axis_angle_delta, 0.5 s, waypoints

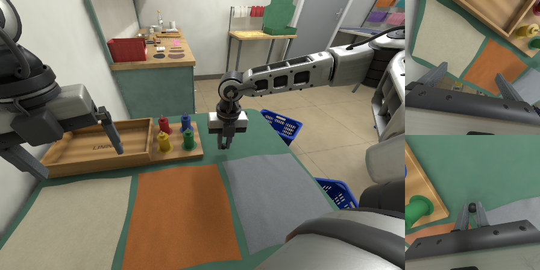R 400 -272 37, 0 0 -100, -41 -91 0, 17. L 370 70 195, 0 0 -100, 0 -100 0, 110. Base. Head -28 42. Camera 114 -39 410, 66 -35 -67, -47 -88 0

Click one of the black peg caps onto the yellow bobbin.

right position: 0.6 1.1 9.0; rotation: 0.02 0.98 0.19 0.1; gripper: 0.0
base: 0.0 0.0 0.0
head: 0.2 0.1
